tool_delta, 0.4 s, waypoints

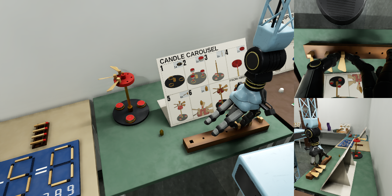R 305 592 513, -6 100 -1, -97 -7 -25, 12, tips 0 -19 176, 30 124 157, 0 16 179, -30 122 160. Camera 653, -6 64 76, 100 10 0

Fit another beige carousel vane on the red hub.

R500500504500500498488t500506498i500498502m500490496r500502498
